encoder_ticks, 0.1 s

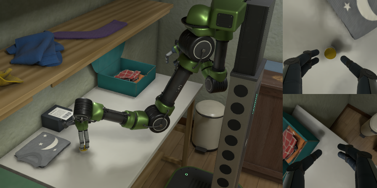R joints 46 -9 136 54 -97 107, 411 -384 128, 40 -7 -91, -69 -68 -25, 40, tips 0 -29 145, 12 28 147, -12 28 147. L joints 45 19 95 42 -108 107, 478 513 60, 0 0 -100, 71 -70 0, 55, tips 0 36 145, 12 -35 146, -12 -35 146. Torso joints 557. Base. Camera -304 1533 1040, 38 -78 -49, -89 -45 3
2569,1943,3591,2666,943,3263,40,0,-29,145,12,28,147,-12,28,147,2555,2266,3132,2531,821,3263,55,0,36,145,12,-35,146,-12,-35,146,557,0,0,2048

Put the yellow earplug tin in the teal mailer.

2569,1943,3591,2667,943,3263,40,0,-28,145,12,28,147,-12,27,147,2554,2261,3119,2527,836,3251,55,0,37,145,12,-35,147,-12,-36,146,557,0,0,2048
